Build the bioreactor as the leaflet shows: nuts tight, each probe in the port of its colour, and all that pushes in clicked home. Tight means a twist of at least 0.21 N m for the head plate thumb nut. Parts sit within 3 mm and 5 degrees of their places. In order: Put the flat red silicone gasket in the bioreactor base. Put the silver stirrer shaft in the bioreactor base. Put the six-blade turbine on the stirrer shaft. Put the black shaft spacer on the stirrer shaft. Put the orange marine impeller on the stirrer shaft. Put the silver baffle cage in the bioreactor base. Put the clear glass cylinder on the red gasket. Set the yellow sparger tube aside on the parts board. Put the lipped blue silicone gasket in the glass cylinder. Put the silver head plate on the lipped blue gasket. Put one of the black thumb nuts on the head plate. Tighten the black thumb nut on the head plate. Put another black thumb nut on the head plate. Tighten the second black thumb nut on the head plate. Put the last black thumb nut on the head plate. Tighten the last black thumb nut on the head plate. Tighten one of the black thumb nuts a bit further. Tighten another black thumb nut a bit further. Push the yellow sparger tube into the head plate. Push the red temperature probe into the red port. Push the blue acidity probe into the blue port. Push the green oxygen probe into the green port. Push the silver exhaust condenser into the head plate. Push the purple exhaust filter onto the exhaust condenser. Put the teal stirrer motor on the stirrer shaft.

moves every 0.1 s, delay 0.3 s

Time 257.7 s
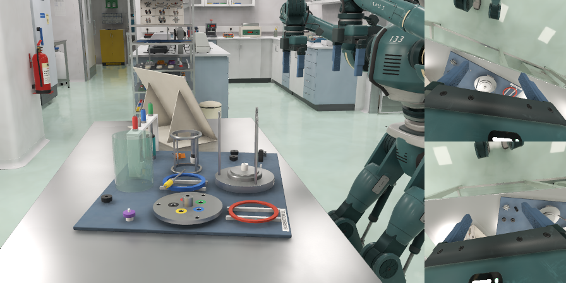C516 R573551631500600500523500403110e583501706 L600541564501600500523499403110e641515509

hold
R500498500 L500498500
R500493500e500493500 L500492500e500492500
R500485500e500484500 L500485500e500484500
R500478500e500479500 L500479500e500479500
R500474500e501477500 L500475500e499477501
R500475500e501477499 L500474500e499477501
R500478500e500479500 L500477500e500479500
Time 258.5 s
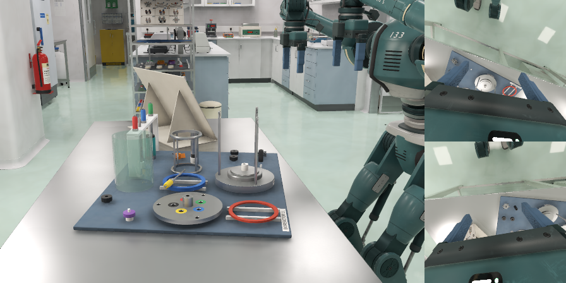C516 R573545631500600500523500403110e583495706 L600535564501600500523499403110e641509509

R500480500e500480500 L500480500e500480500
R500480500e500480500 L500481500e500480500
R500480500e500480500 L500481500e500480500
R500480500e500480500 L500480500e500480500
R500481500e500480500 L500480500e500480500
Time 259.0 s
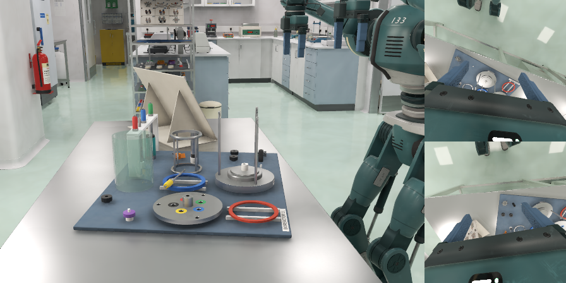C516 R573533631500600500523500403110e583483706 L600523564501600500523499403110e641497510

R500480500e500480500 L500480500e500480500
R500481500e500481500 L500482500e500481500
R500486500e499483500 L500486500e500483499
R500494500e499489500 L500493500e500488499
Le501496499
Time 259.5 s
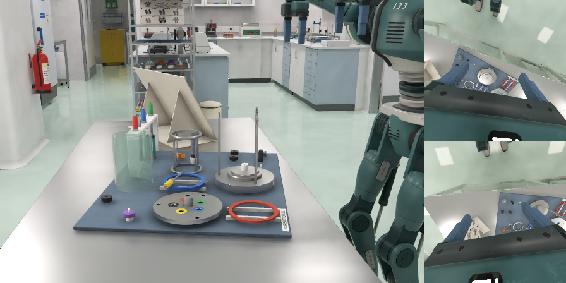C516 R573522631500600500523500403110e583473706 L600512564501600500523499403110e641487510

hold
R500499500
hold
hold
B500501496
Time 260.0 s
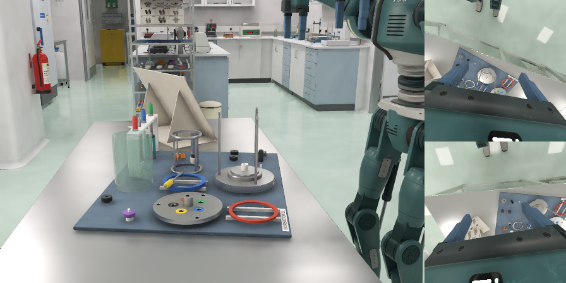C516 R573521631500600500523500403110e583470706 L600511564501600500523499403110e641484509

B501502489
B501505479
B502507470
B502509461
B503510452
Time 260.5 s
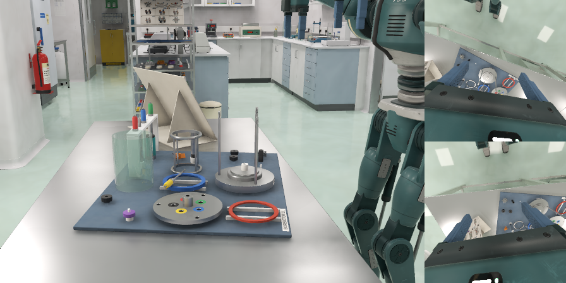C516 R573521634500600500520500402110e585470708 L598511566501600500520499402110e637484509

B503512444
B504514438
B505515432
B505516427
B505517423
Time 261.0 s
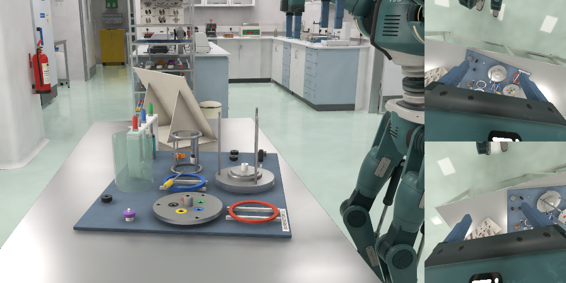C516 R574521647500600500502500400110e600470718 L586511575501600499501499400110e614484513

B505518420
B506518418
B506518417
B506518418
B505517420
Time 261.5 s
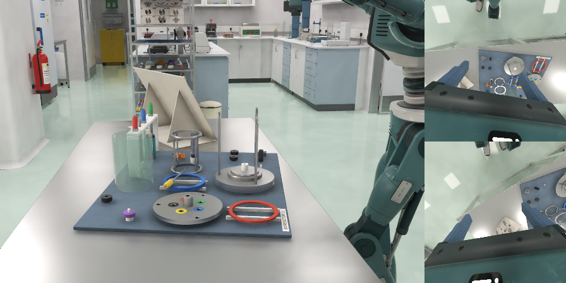C516 R581521666500600500473500404110e626470726 L572511594501600499473499404110e581484526

B505517423
B505516426
B505515431
B504514437
B503512444
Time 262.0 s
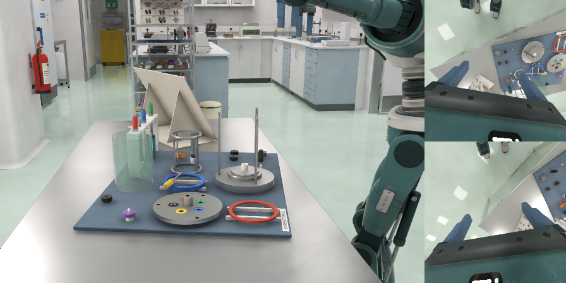C516 R594521684500600500444500417110e654470728 L563511619500600499444499417110e552484550

B503511451
B503509460
B502507469
B501505478
B501503487
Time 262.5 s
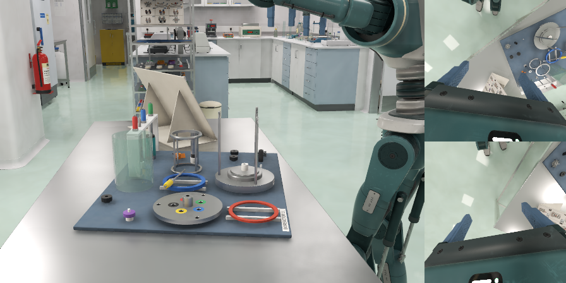C516 R604521692500600500430500428110e672470724 L562511633500600499430499428110e537484570

hold
hold
hold
hold
hold
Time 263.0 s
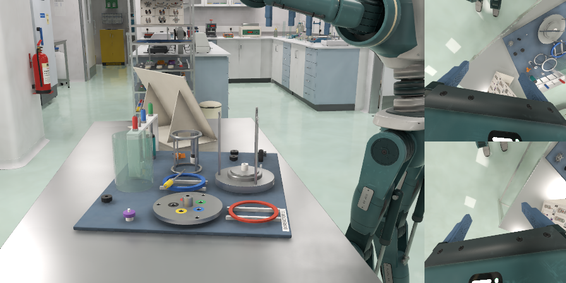C516 R606521694500600500427500431110e676470723 L561511637500600499427499432110e534484574

L499500501501500500500
L498501504503499500500
L497502508505498500500
L496502511507497500500
L494502514510496500500
L491502517513495501500
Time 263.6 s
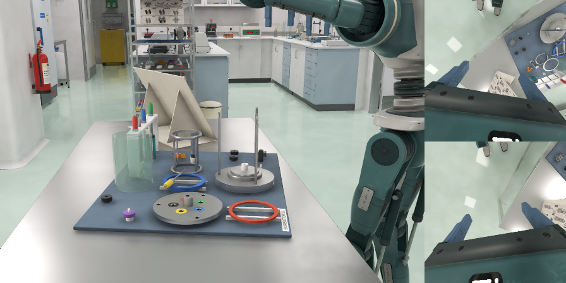C516 R606521694500600500427500431110e676470723 L561511639500600504428503430110e534485574

L489501520515495501500
L487499523517494501500
L484496525519494502500
L481492526521494503500
L478489526523494504500
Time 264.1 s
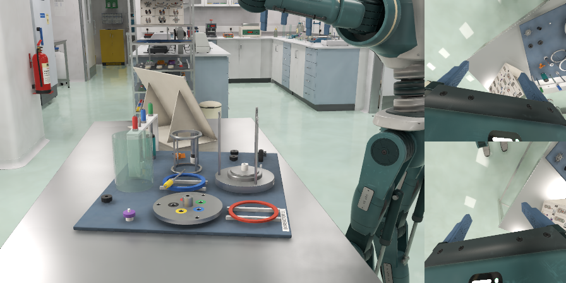C516 R606521694500600500427500431110e676470723 L556512649498596527435519427110e534488570

L476484525525494505500
L474479524527495507500
L473474521528496508500
L474469517528497510500
L475464512528498512500e505507477
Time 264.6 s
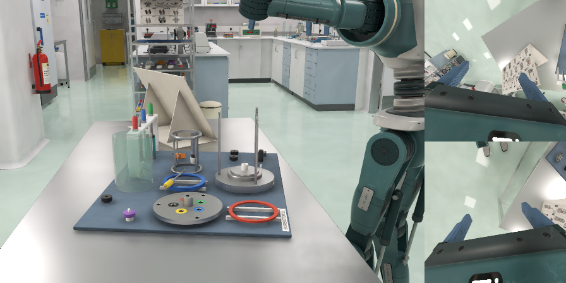C516 R606521694500600500427500431110e676470723 L542503664484572568439547436110e534494562

L478460507528500514500e506507476
L483457501528502516500e507508477
L489455495527503518500e508508475
L496454490526505521500
L504456485524507523500
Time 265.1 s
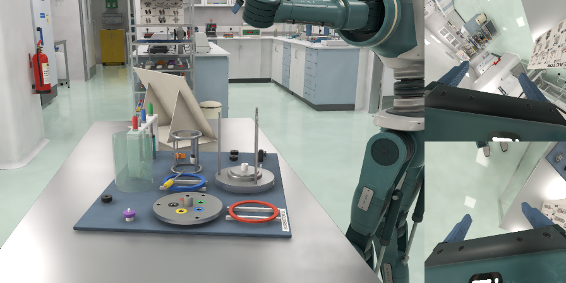C516 R606521694500600500427500431110e676470723 L532485668472529591428557460110e537498550

L512460480521509525500
L519465475518510527500
L526472472515511530500
L532480470511512532500
L534490470507512533500
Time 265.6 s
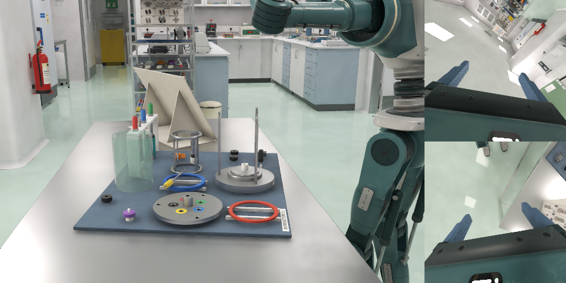C516 R606521694500600500427500431110e676470723 L535463659484479597405530491110e543501537

L535501469502512534500
L534514470497511535500e521495476
Re500498500 L531525471493510535500e523491476
L526535471488510534500e524489478
L519544470483509533500e524489480
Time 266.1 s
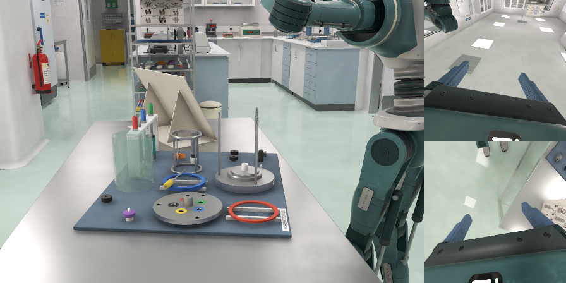C516 R606521694500600500427500431110e676470723 L553460643522472594406469513110e553499522

L510548467479508531500e525486481
L503551463475506529500e525486483
L497552459473505526500
L491550455471503523500
L487546452470501520500e523486489
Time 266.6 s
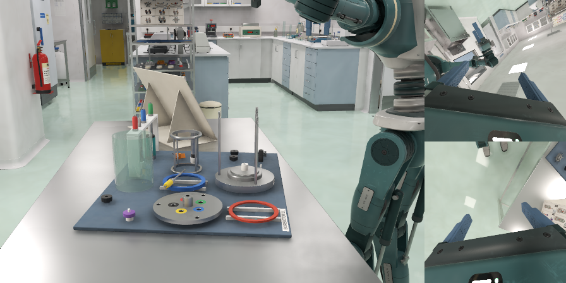C516 R606521694500600500427500431110e676470722 L562483626539523589441432544110e567492511

L485539448470500518500e521487492
L484532446470499515500e519487494
L484525445471497513500e519487495
L485518447473496511500e518487496
L487512449474495509500e516488497
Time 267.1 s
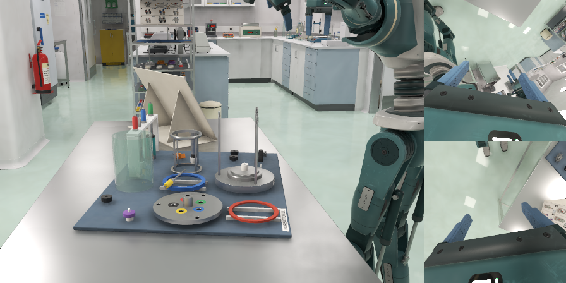C516 R606521694500600500427500431110e676470722 L555507597521580556466453581110e580485506

L490507452477495507500e514489499
L492502457480495506500e512491499
L494499463482495505500e510491500
L496497469485495504500e508492501
L498497476488496502500e506494500
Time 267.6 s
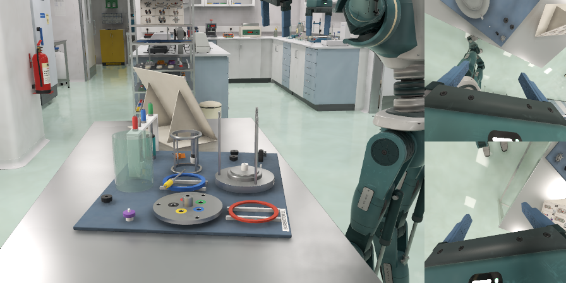C516 R606521694500600500427500431110e676470722 L549512574506598521464482591110e589479504

L499497482491497502500e504496500
L499498488494498501500
L499499494
hold
hold
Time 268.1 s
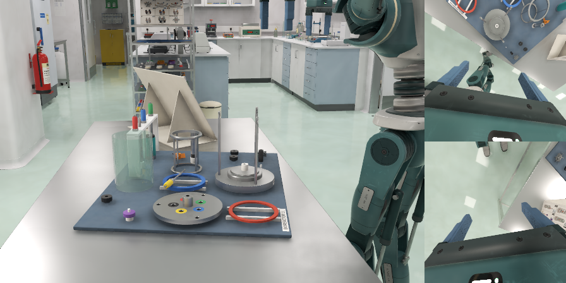C516 R606521694500600500427500431110e676470722 L548511561500600501458500591110e592476504

hold
L500507495500500500460
L498515487500500500460
L496525477500500500460
L495533469
L494538465
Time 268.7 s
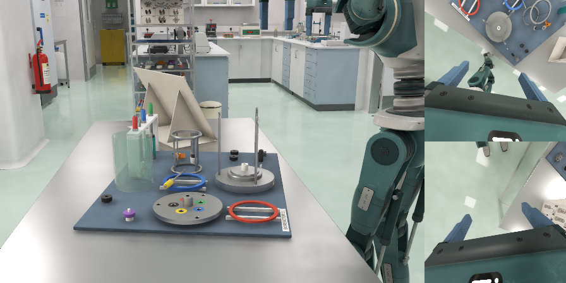C516 R606521694500600500427500431110e676470722 L548513559501600500458500591110e594477503

L493540463500501501460e523515494
L493541462499501501460
L494542462499500500460
L494542462499500500460
L493541462500500501460e509511498
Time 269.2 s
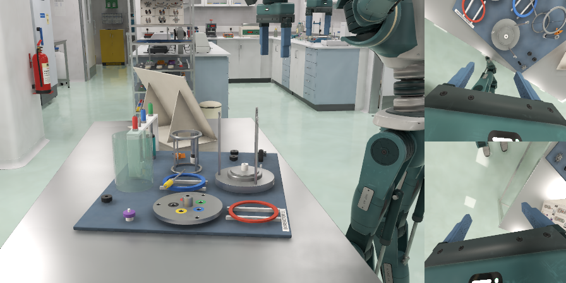C516 R606521694500600500427500431110e676470722 L544532542500600501458499591079e607484500

L493541462500500501468e505513498
L493541462e502513498
L493541462499500500500e498512498
L493540462e496514498
L493541462
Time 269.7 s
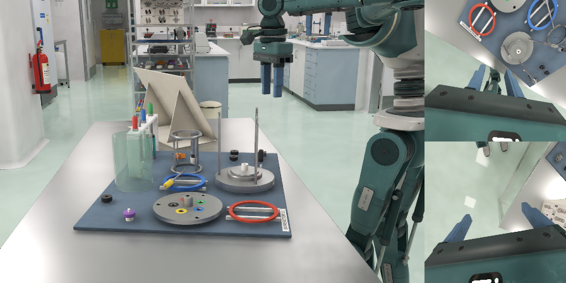C516 R606521694500600500427500431110e676470722 L540556519500600501458499591029e611490498

L493541463
L493540463
L492541464e487521499
Re501499500 L492542464e485524501
L493543467e481525502
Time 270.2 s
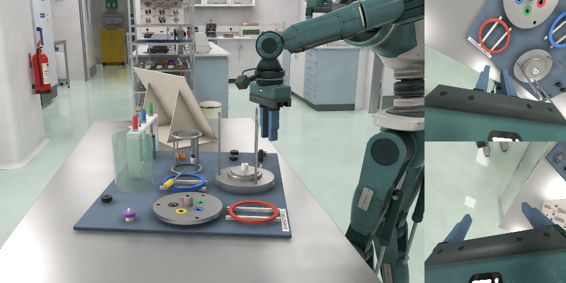C516 R606521694500600500427500431110e676470722 L537576501500600500458500591024e606497498

L495543477e482525503
L496540488499501501500e485523504
L497532495
L499522499
L500511500
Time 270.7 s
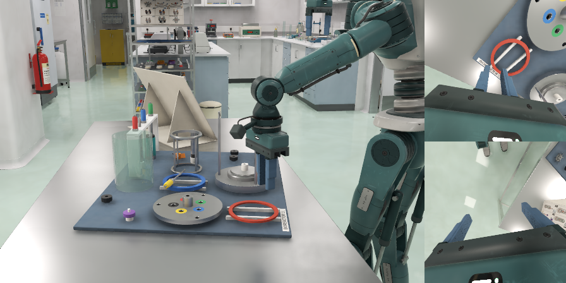C516 R606521694500600500427500431110e676470722 L534600485500600500458500591024e598511499

hold
hold
hold
hold
hold
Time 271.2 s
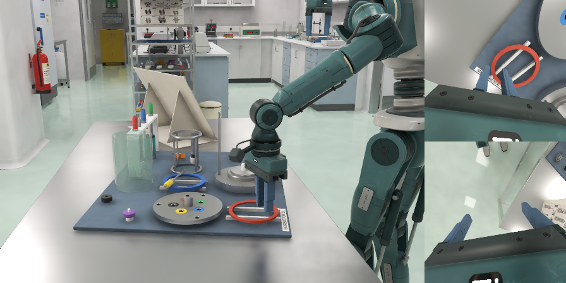C516 R606521694500600500427500431110e676470722 L534608485500600500459500591024e596514500

hold
L501504499501499500500
L501509498501499501500
L501514498501499501500
L501516499501499501500
L500513499
L500510500
L500506500
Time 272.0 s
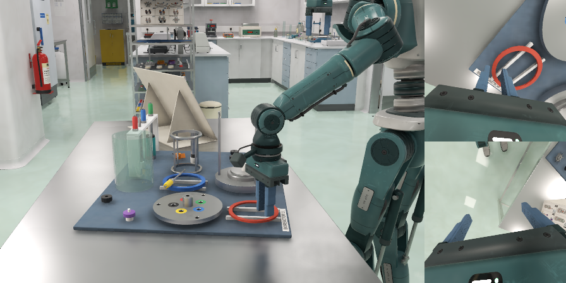C516 R606521694500600500427500431110e676470722 L534613484498600501457498590024e595517501

hold
hold
hold
L500501500500500500476
hold
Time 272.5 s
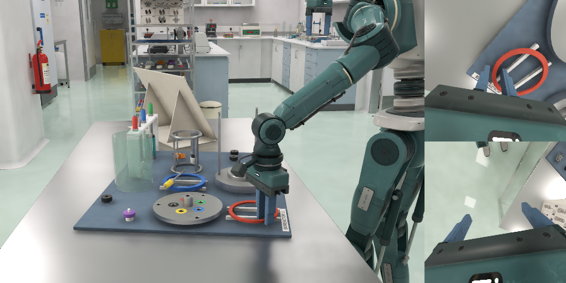C516 R607521694500600500427500431110e676470722 L534616484498600501457498590024e594519501

hold
hold
hold
hold
L501497498499499500500
L502488498499498500500
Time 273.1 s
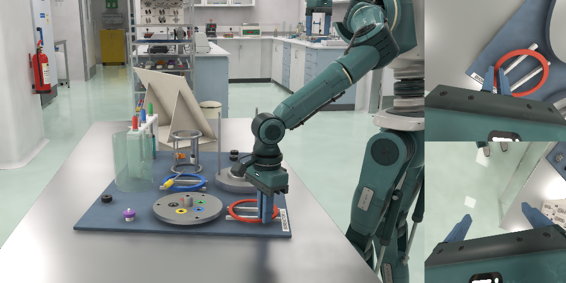C516 R606521694500600500427500431110e676470722 L534616484498600502457498590008e594519501

L501475500500495500500e509486495
L501462501501491500500e512481494
L501452501501487500500e514474494
L501448500500485500500e513471495
Re500500500 L501446501500484499500e514473497
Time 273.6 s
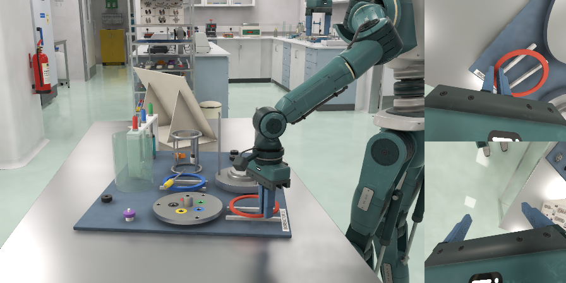C516 R606521694500600500427500431110e676470722 L535608484498600501452498588008e598513499

L501446503501483499500
L501449508501482500500
L502453515501482500500
L503460525500481500500e512480501
L503469535500481500500
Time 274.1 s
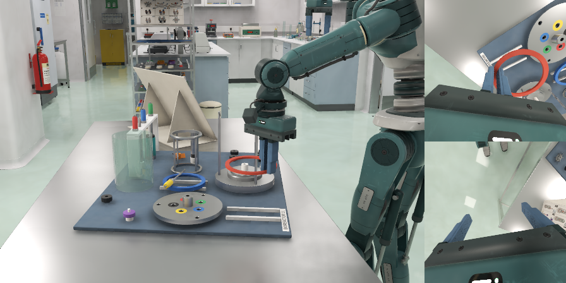C516 R606521694500600500427500431110e676470722 L535580484498600501429498571008e606498498

L504478544501482500500
L505486549501483499500
L504492553501483499500e499493501
L504496555501483500500
L504497555501484500500
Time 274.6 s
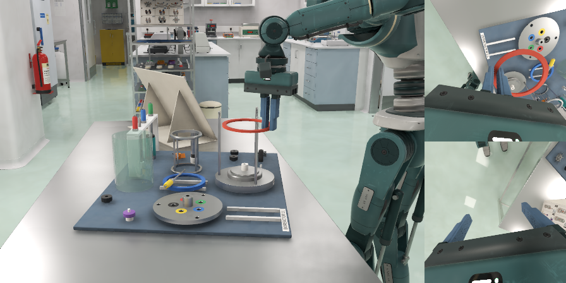C516 R606521694500600500427500431110e676470722 L537562502497600501410497543008e610488499

L504496555500484500500
L504497554500484500500e480499502
L505498554501484500500
L504504547501486500500
L503514536501489500500
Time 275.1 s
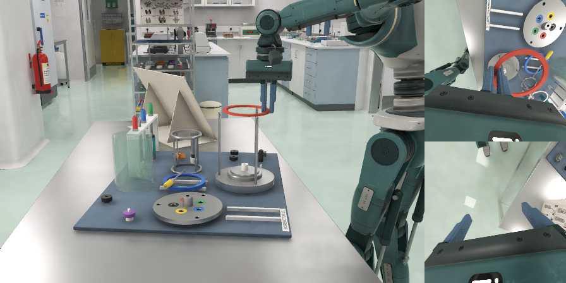C516 R606521694500600500427500431110e676470722 L539560531498600500401498514008e604485499

L501525523501493500500
L500536510
L500543502e480508504
L499545500e480510504
L499544500e478511506
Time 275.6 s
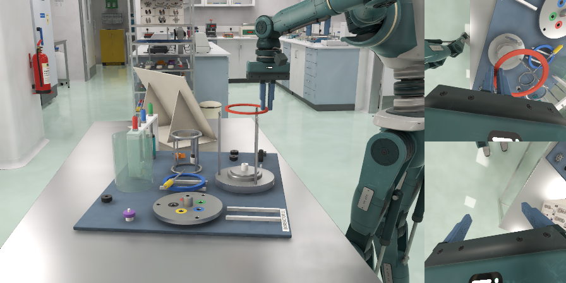C516 R606521694500600500427500431110e676470722 L541567551498600502400498495008e591487501

L499544500499500500500
L499543500
L500543500
L500537500
L499527500500501501500
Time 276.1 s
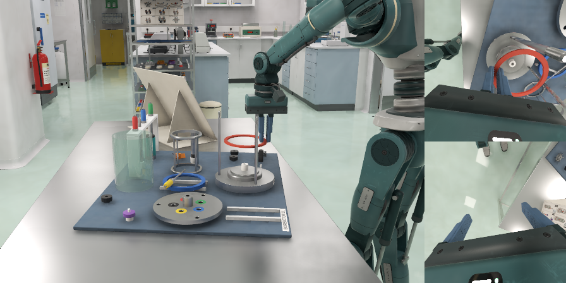C516 R606521694500600500427500431110e676470722 L541591551499600502400499495008e578492505

L500515500
L500506500
L500501499
hold
hold
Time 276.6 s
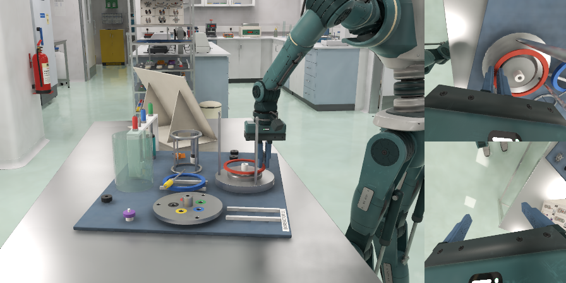C516 R606521694500600500427500431110e676470722 L541606551498600502400498495008e570496509

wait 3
L500499500500500498500
L500499500500500497500
L500499501500500496500
L500498501500500496500
L500498500500500496500
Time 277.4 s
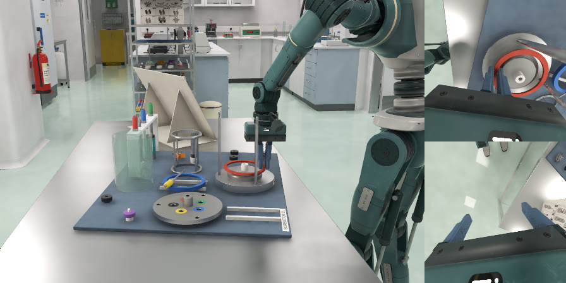C516 R606521694500600500427500431110e676470722 L540606551500600502400500495008e569496509

L500498500500500496500
L500498500500500496500
L500498500499500496500
L500499500499500496500
L499499500500500496500
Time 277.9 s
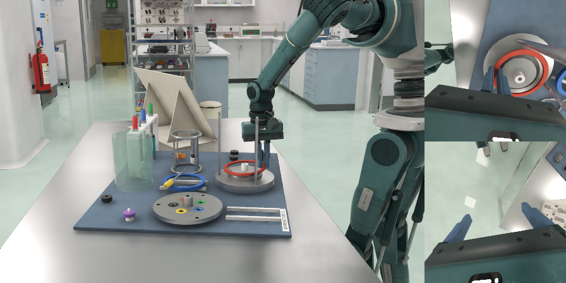C516 R606521694500600500427500431110e676470722 L540605551507600502400507495008e568496510

L499501500500500496500
L500504500
L501507500500500499500
L500507500
L500504500
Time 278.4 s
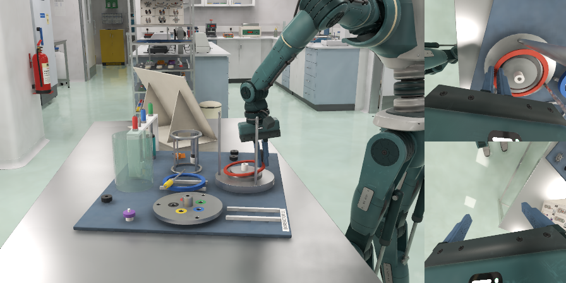C516 R606521694500600500427500431110e676470722 L540606551515599501401515495008e566497511

hold
hold
L500500500
hold
hold
hold
